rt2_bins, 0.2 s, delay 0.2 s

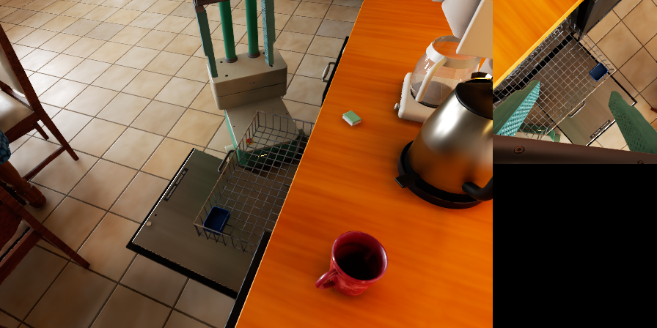R 675 -228 535, 17 -1 -99, 2 -100 1, 101. Camera 1195 -330 878, -62 11 -78, 25 96 -7

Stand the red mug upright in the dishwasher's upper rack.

0 163 138 121 128 109 130 88
